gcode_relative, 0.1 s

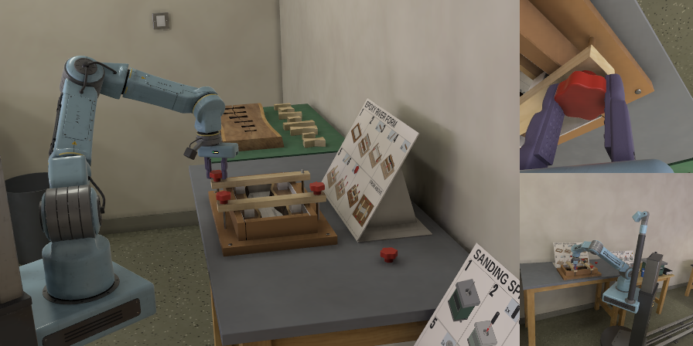R 545 131 111, 0 0 -100, -52 85 0, 32. Base. Camera -559 -1313 693, 63 71 -31, 74 -67 -5

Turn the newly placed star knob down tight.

G91 G1 X-0.6 Y-0.1 Z0.0 A0.0 B0.0 C-0.7 S0.2
